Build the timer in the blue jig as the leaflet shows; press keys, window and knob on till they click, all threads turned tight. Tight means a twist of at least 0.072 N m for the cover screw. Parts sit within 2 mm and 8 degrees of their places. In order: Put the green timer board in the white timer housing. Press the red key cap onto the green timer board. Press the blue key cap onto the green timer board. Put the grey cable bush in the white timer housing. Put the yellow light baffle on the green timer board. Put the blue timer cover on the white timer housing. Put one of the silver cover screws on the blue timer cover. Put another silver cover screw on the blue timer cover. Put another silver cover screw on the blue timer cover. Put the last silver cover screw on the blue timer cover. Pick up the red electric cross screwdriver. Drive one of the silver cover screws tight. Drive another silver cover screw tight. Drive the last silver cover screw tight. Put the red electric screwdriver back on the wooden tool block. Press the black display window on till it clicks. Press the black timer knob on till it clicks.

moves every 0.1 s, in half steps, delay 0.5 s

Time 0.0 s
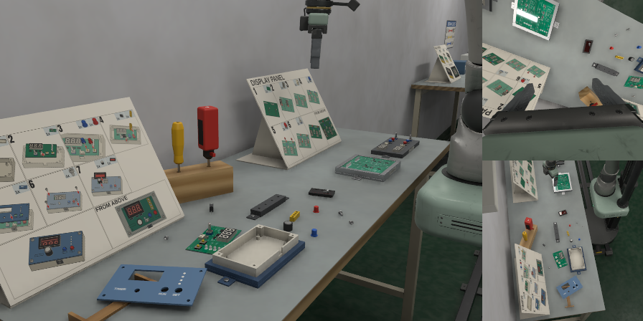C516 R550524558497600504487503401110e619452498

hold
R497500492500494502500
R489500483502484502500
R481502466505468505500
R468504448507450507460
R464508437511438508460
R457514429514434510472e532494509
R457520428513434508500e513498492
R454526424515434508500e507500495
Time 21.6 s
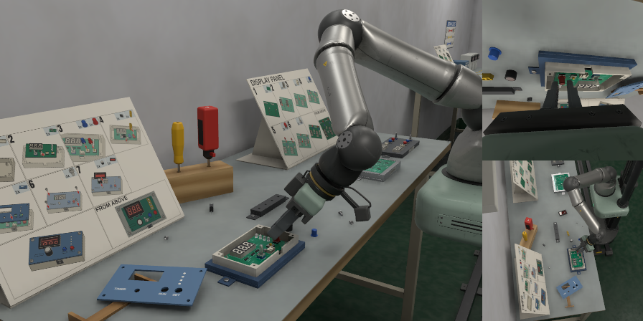C516 R516594452440577521467500406015e557502517

R569502544e522476527
R570512546502500500500e516484524
R561516542
R545516530502500500500
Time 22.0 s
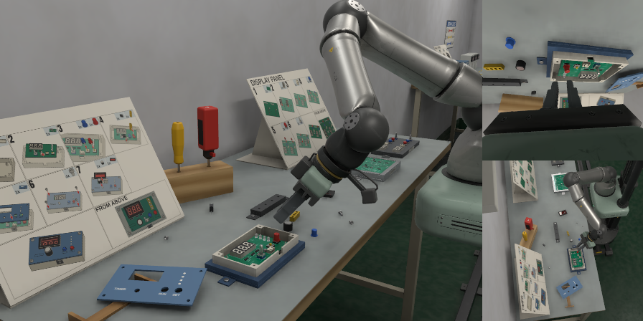C516 R520586455440577520467499406016e560497520

R527512518
R513506508
R504502501500500500500
hold
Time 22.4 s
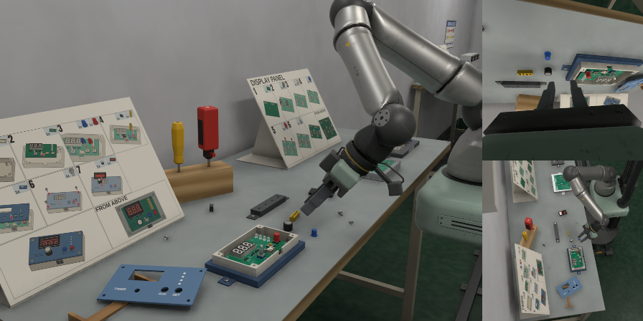C516 R533586463439576521468499405028e565492527

R500500500
hold
R498508500
R494520501
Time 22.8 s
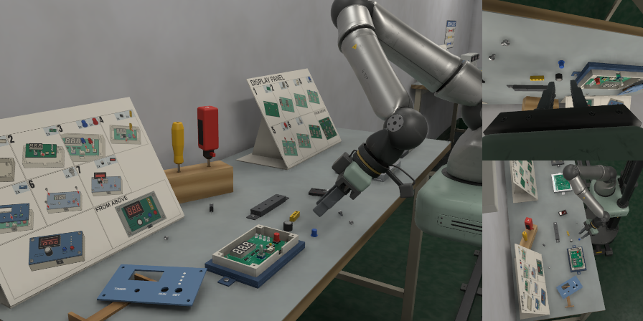C516 R540589468439576521468500405028e566491528

R490534501e481528497
R488540504e477536497
R490538503
R492532501
R494520501
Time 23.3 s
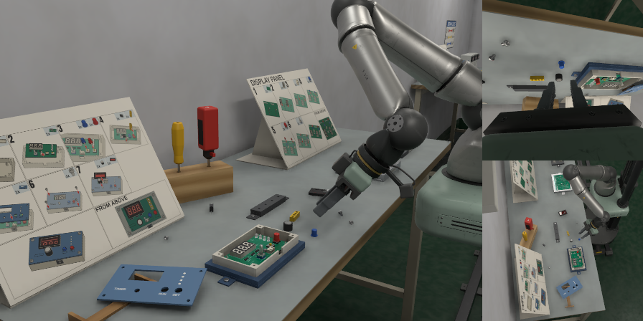C516 R540590468439576521468500405028e565491528

R498510502
R500504502
hold
hold
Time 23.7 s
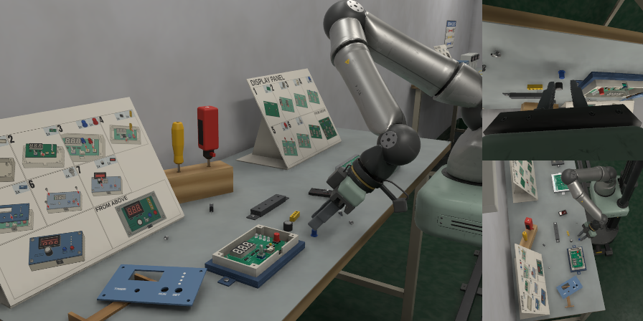C516 R538598468439576521468500405028e561498527

R500500500500500500472
hold
hold
hold
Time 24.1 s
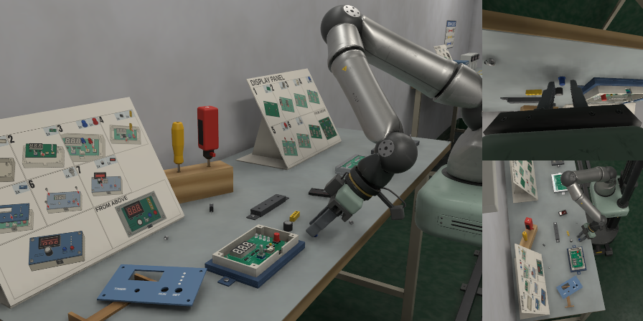C516 R537601469439576521468500405028e560500526

R500496498
R500490498
R493482493500496500500
R484474486500488500500
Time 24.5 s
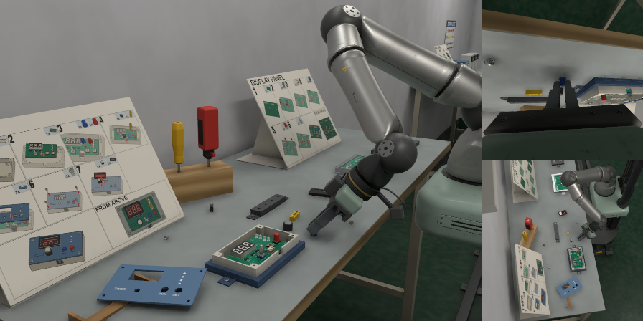C516 R537601469439576521468500405009e560500526

R470468474500482500500e514482514
R458466462500474500500e512486514
R451470455500470500500e510490511
R448474451498468500500e505494509
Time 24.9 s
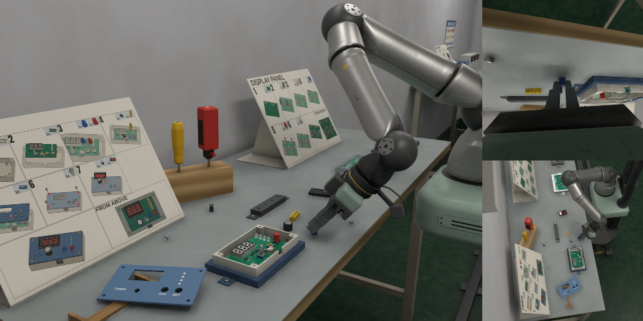C516 R537600468439576521468500405010e560499526

R446482449498466500500e501502508
R446490451500466502500e495510505
R453500456500470502500
R464510465498476500500
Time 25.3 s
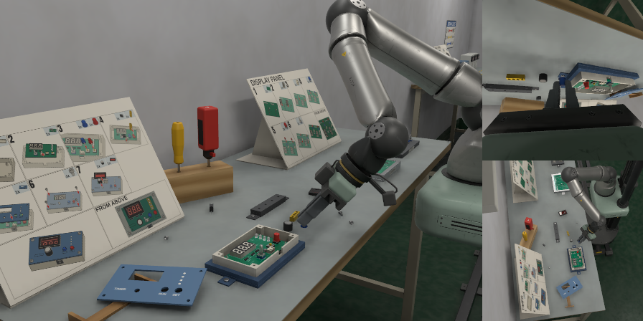C516 R529592461436576511484501401010e563495528

R476516475498484500500
R488514488500490500500
R495510495
hold
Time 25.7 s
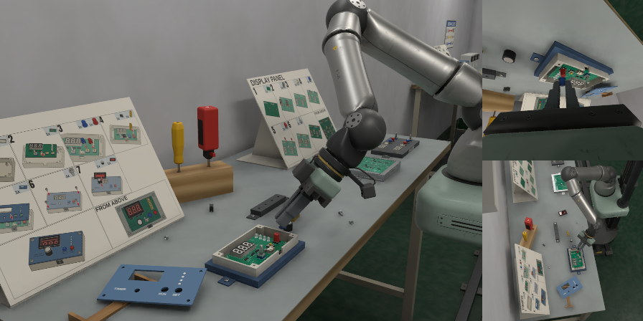C516 R518589451435576495509501400010e563495530

hold
hold
R500502502
R500504500498500498500
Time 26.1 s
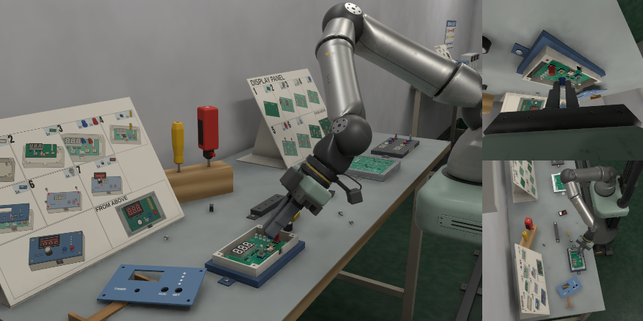C516 R513592446436576488520500402010e561498529

R500506500
R498508500500500500500
R500512500
R500514498
R498516498
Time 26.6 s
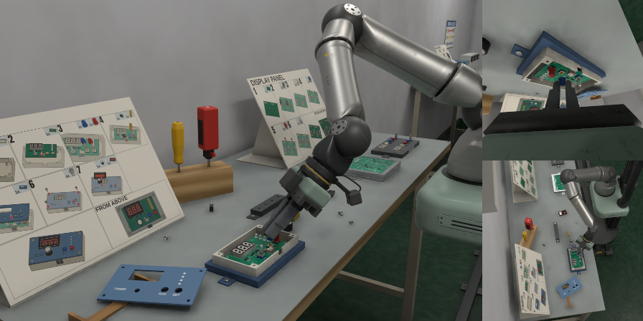C516 R513592446436576487520500402010e561499529

R498514500e492518503
R498514500e493518505
R496514499e494512501
Re496506499
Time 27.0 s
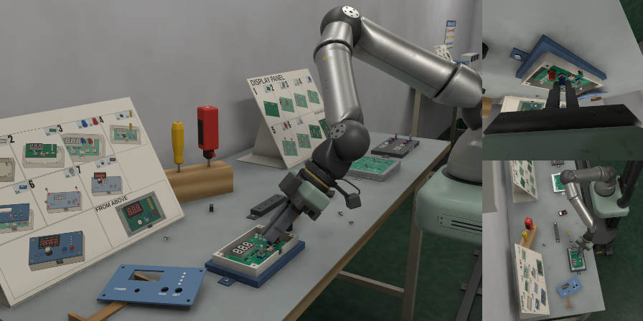C516 R513594446437576487520500402010e560500529

hold
R496512499
R498506500
R500502500500500498510
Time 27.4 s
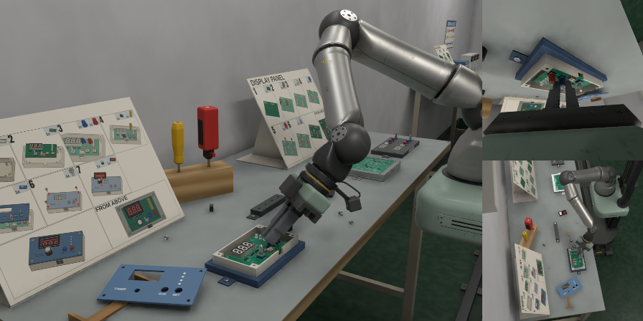C516 R513595446436576487520500402010e559502529

R500500500500500500506
R500500500500500500500
hold
R500498500
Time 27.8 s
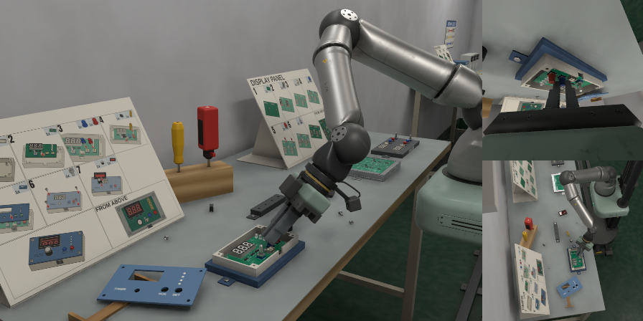C516 R513595446436576487520500402009e559502529

R500490500
R500480500
R499468504500504500500
R494460511500510500500
R485462524500524500500e514478500
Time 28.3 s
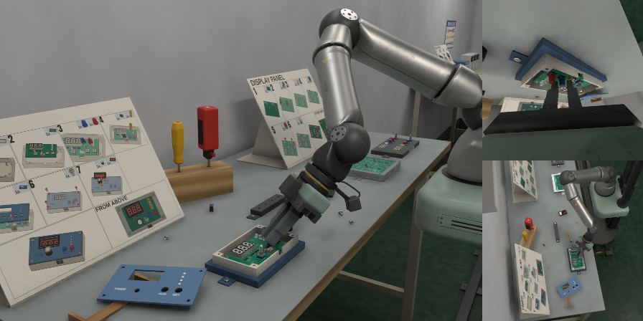C516 R513595446437576487520500402015e559502529

R478470540500538500510e507488495
R470482555500550502500e500494486
R465492564500560502500e493502479
R462498570500564502500e489510479
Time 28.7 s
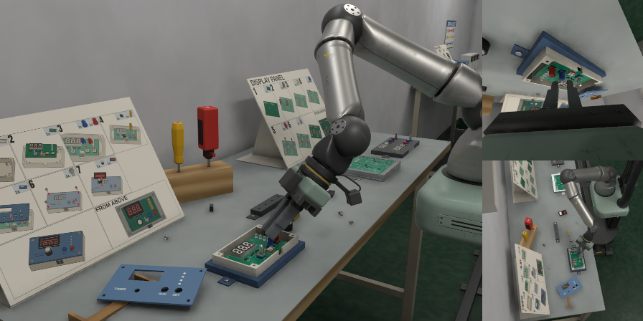C516 R513591446436576488518500402015e561498529

R462498572502564502500e487514480
R460500573502564502500e485518480
R460502571502564502500e483524480
R460504573502564502500e481530483
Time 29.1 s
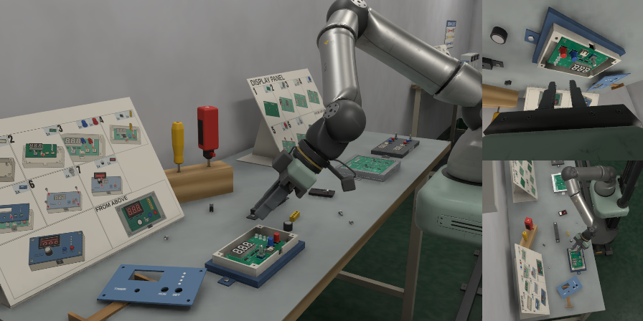C516 R508584455435576505491499400025e563495528

R462506572502562502500e479534483
R462508570502562502500e479540483
R462510570502562500500e477546481
R465512564502558500500e477548481
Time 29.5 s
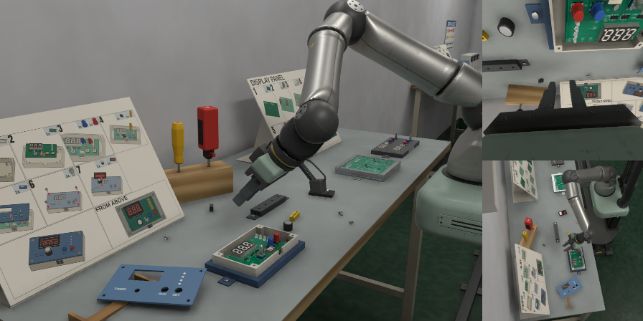C516 R499584471444575536445499416025e561497524

R470510557502554502500e479548481
R478508540502538502500
R485506524502524500500
R494502511
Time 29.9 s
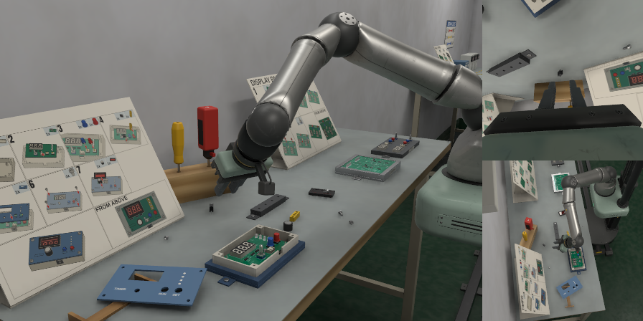C516 R491585487468574559412500452025e556505521

R499502504500502500500
hold
hold
R500510502
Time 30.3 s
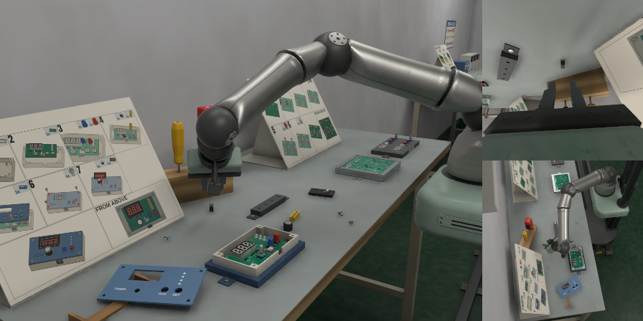C516 R484587499493573568401500490025e552515517

R501520506500502500500
R499532510
R499540510500502500500
R500540512
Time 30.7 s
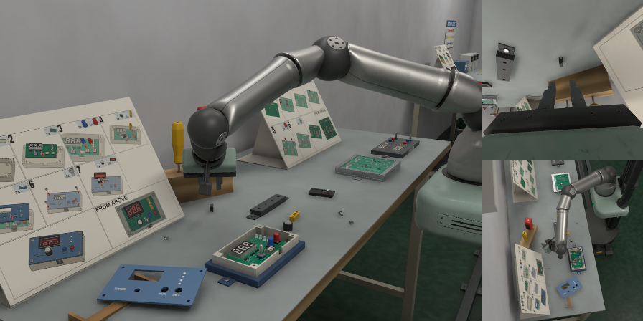C516 R483588501496573568400500495025e551517516

R499532510
R501518506
R500510502
hold
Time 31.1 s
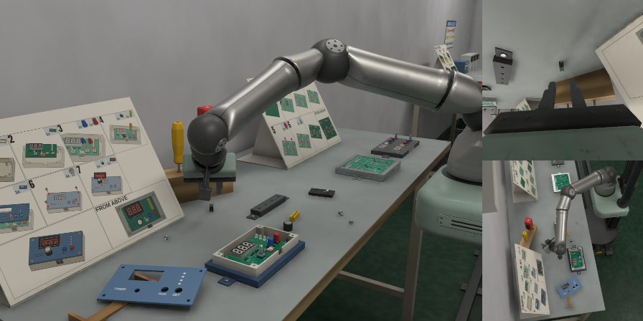C516 R483592502497573568400500495025e551519516

hold
R500500500
hold
R500500500500502500475
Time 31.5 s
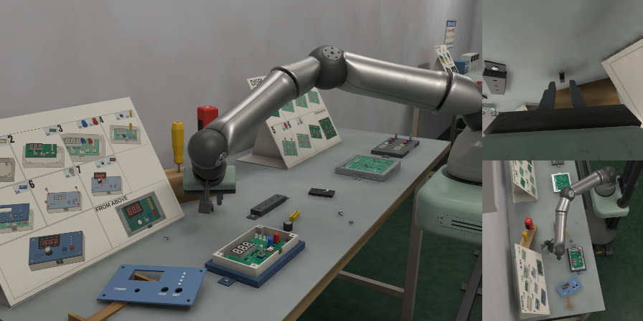C516 R483599504498573568400500496025e550522517

hold
hold
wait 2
R500494500e501502506
R504488497500504500500
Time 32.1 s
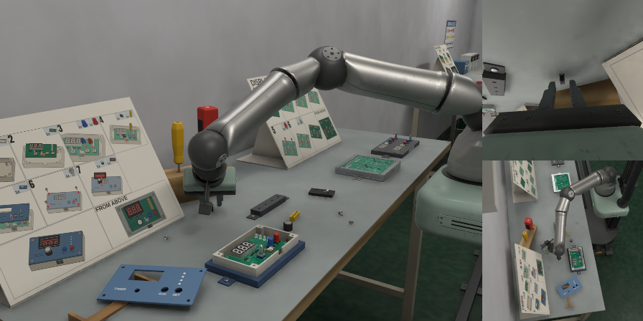C516 R483599504498573568400500497017e550522517

R517482491500520500500
R530478485500536500500e498496474
R541482480500550500500e500490458
R549484473500562500500e500492447
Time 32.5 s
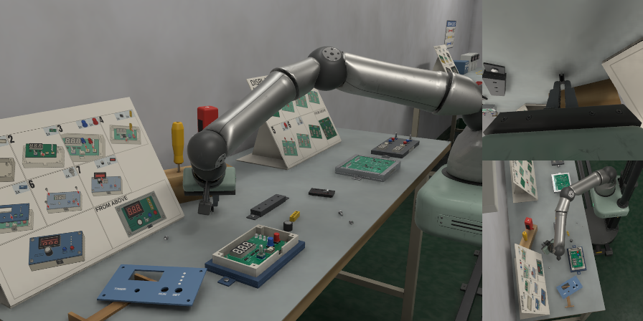C516 R483599504498573568400500497008e550522517

R552486468500566500500e499496452
R550488468500568498500e502498459
R548488467500568498500e500504474
R543490463500568500500
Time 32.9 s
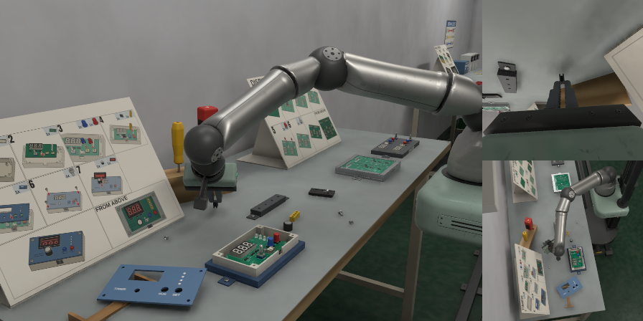C516 R487596502508573568401500511008e550522515

R541492464500568500500
R541492464500568498500
R539492462500568498500
R535492463500568500500
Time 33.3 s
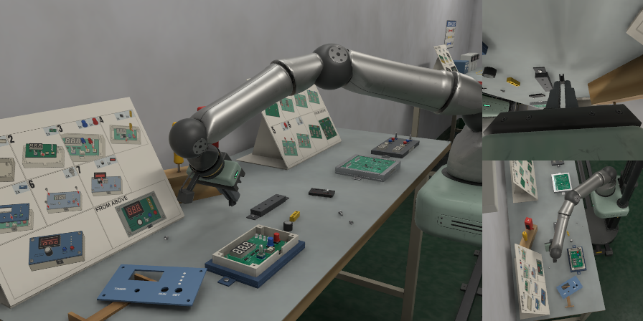C516 R497593497535573558414500551008e550520504

R531492461498568500500
R528492459498570500500
R526494458498570500500e517460560
R524494456498568500500e523456563
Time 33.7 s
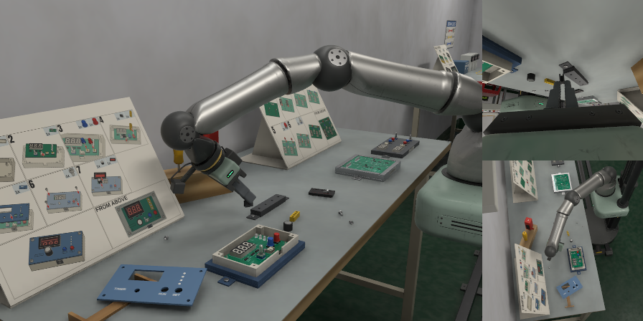C516 R507590487561573530457500590008e550521506

R520494457498568500500
R518496457500570500500
R516498455500570500500
R512498456498568502500
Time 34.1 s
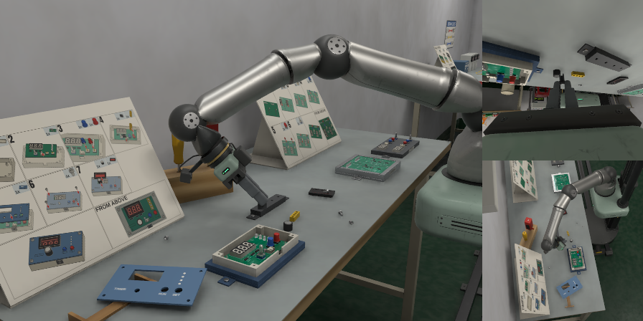C516 R514589479568573495508499600008e552515516

R507498454498568502500
R505498455500568502500
R503498453500568502500
R501500451500568502500
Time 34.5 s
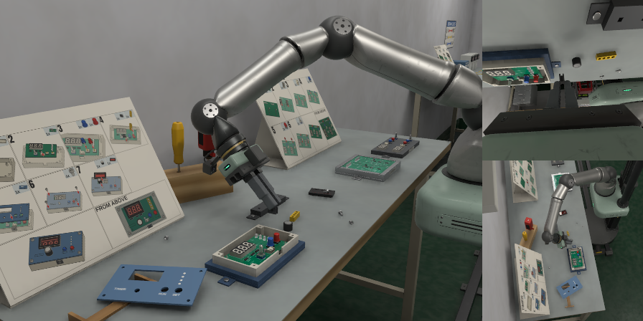C516 R519588469557573462557499582008e558504528

R499502454500568500500
R495502454500568500500
R491502453500568502500
R489504453500566502500
